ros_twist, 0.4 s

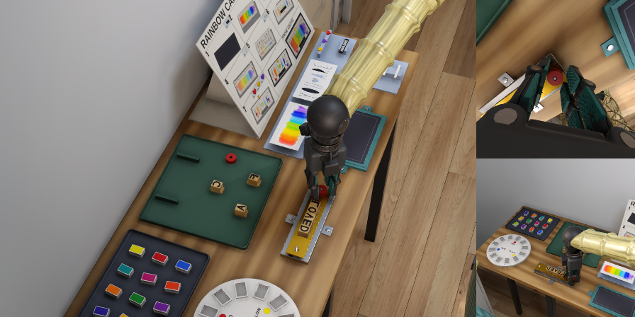R 569 -15 46, 1 -1 -100, -71 -71 0, 28. Camera 130 1000 1472, 35 -53 -77, -86 -52 -3

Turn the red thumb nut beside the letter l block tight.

twist: {linear: {x: -0.002, y: 0.002, z: -0.001}, angular: {x: -0.01, y: 0.02, z: 2.03}}
gripper: {position: 0.028}
